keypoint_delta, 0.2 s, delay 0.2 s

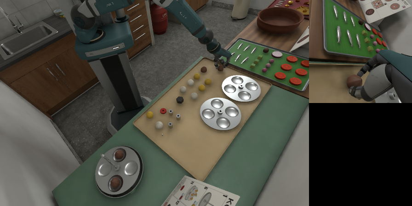R 305 671 741, 0 100 -8, 100 0 1, 15, tips 15 25 124, 15 68 125, 6 43 68. Camera 705, -11 79 60, 99 14 0

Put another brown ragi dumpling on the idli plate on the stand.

R495447471515499500485499498t501509498i501492498m500500497
